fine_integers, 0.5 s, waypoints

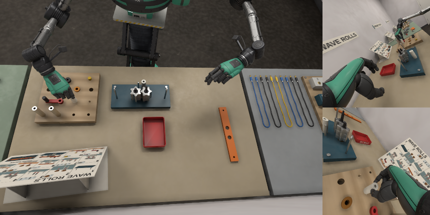R 532 -239 104, 6 7 -100, 67 74 9, 8, tips 15 30 124, 16 63 126, 7 44 68, -10 40 59, -21 40 54. L 403 400 215, 32 -38 -87, -55 67 -50, 53, tips 15 -13 124, 24 -81 126, 7 -80 126, -10 -40 66, -22 -39 60. Base. Camera 891 160 924, -41 3 -91, -13 99 9
53234,-23949,10421,11110,29000,1359,789,1505,3042,12424,1642,6269,12563,653,4392,6764,-957,3972,5944,-2116,3960,5434,40268,39974,21532,-9671,27077,-7156,5277,1475,-1280,12434,2395,-8071,12559,683,-8043,12556,-1000,-4003,6576,-2158,-3930,5963,0,0,0

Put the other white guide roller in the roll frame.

50330,-17784,16638,11565,28843,1193,0,1705,4638,11923,1840,4617,12023,658,4497,6338,-1054,4158,5672,-2135,4122,5145,40249,39973,21553,-9670,27075,-7158,5324,1462,-1291,12434,2394,-8072,12557,681,-8048,12552,-1004,-4006,6591,-2152,-3866,5986,-10,-12,-1
